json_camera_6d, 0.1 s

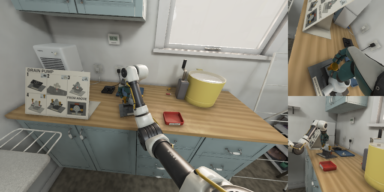R -126 8 664, -5 83 55, -82 -35 46, 29, tips 17 25 124, 24 70 126, 6 70 125, -10 40 60, -21 40 54. Base. Head -32 28. Camera 504, 5 -83 -55
{"arm": {"position": [-0.126, 0.008, 0.664], "rotation": [-0.575, 0.423, -0.700, -0.816, -0.354, 0.457], "gripper": 0.029, "thumb": [0.017, 0.025, 0.124], "index": [0.024, 0.070, 0.126], "middle": [0.006, 0.070, 0.125], "ring": [-0.010, 0.040, 0.060], "little": [-0.021, 0.040, 0.054]}, "base": [0.000, 0.000, 0.000], "head": [-0.557, 0.494]}

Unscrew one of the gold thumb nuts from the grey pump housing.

{"arm": {"position": [-0.127, 0.008, 0.665], "rotation": [-0.920, 0.170, -0.352, -0.387, -0.523, 0.759], "gripper": 0.030, "thumb": [0.015, 0.025, 0.124], "index": [0.024, 0.069, 0.126], "middle": [0.006, 0.069, 0.125], "ring": [-0.010, 0.040, 0.063], "little": [-0.021, 0.039, 0.058]}, "base": [0.000, 0.000, 0.000], "head": [-0.556, 0.494]}
